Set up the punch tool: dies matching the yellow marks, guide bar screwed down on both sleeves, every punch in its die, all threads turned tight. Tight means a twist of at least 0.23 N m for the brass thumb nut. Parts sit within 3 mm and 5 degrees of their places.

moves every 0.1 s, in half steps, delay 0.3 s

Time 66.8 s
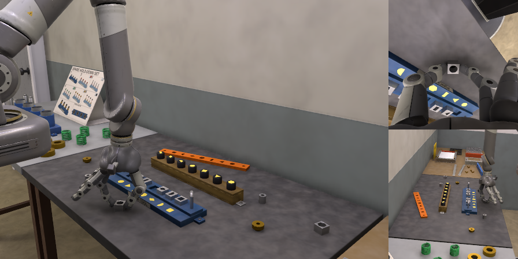C516 R448623492492600501401492513026t500475676i530622660m500524678r470625657e436457501

Ri500492506m500482493r500492506
Rt500513496i500495504r500492506
Ri500498501r500492506
Rm500482494r500492505
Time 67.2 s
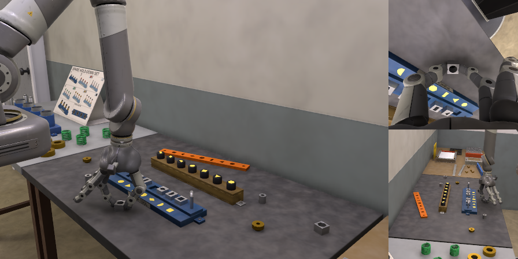C516 R448623492492600501401492513022t500476675i530611668m500521677r470618663e436457501

Ri500499500r500492505
R498498499i500495503r500492505
R500492500500498500500i500493504r500492505
R501478507500490500500i500493504r500492504
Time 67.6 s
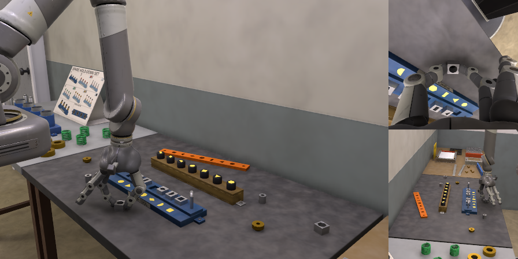C516 R448623492492600501401492513022t500476675i530609669m500521677r470608669e436457501

R499468517500482500500
R499464537500474500500i500496502
R500468555500468500500i500496502r500496502
R502474564498466499500
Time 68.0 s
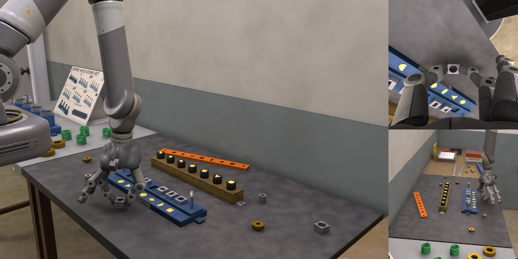C516 R448619493492600501401492506022t500476675i530602673m500521677r470599675e430454503

R500480568498464499500
R500484568500464500500
R500486568502464501500i500498501
R502488569502464501500
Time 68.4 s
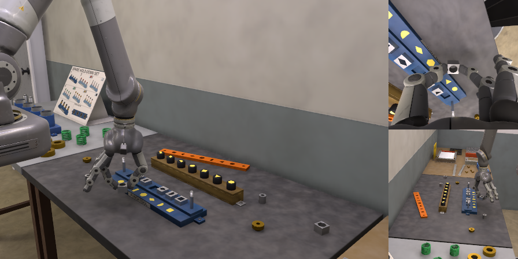C516 R448612507492600498402492480022t500476675i530598675m500521677r470595676e416452510

R502490569500464500500
R502492569500464500500
R500498568503466499500e490510517
R499510561503468499500e500516520
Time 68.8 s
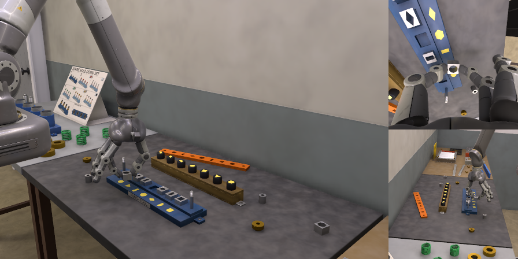C516 R448610522492600496412492454022t500476675i530597676m500521677r470595677e409453515

R500518548500472500500e505522522
R500520529500484500500e508518517
R500516511502494501500e509512509
R502510501e507506503
